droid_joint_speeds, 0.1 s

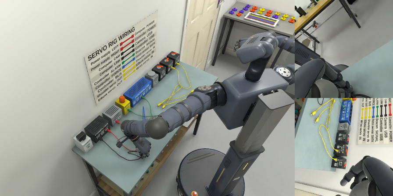R joints 102 86 -94 120 -71 46 105, 498 -299 272, 66 -3 -75, 2 100 -2, 9, tips 15 30 124, 15 64 126, 6 43 74, -10 40 66, -21 38 59. L joints 65 117 -112 103 -75 80 15, 58 560 19, 0 0 -100, 78 63 0, 0, tips 15 -43 125, 24 -49 125, 6 -48 126, -10 -43 56, -22 -42 51. Torso joints 705. Base. Camera -537 738 1172, 65 -22 -73, -33 -95 0

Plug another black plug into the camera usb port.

[0.00, 0.00, 0.00, 0.00, 0.00, 0.00, 0.00, 0.90, 0.000, 0.000, 0.000, 0.000, 0.000, 0.000, 0.000, 0.000, 0.000, 0.000, 0.000, 0.000, 0.000, 0.000, 0.000, 0.00, 0.00, 0.00, 0.00, 0.00, 0.00, 0.00, 1.00, 0.000, 0.000, 0.000, 0.000, 0.000, 0.000, 0.000, 0.000, 0.000, 0.000, 0.000, 0.000, 0.000, 0.000, 0.000, 0.000, 0.000, 0.000, 0.00]
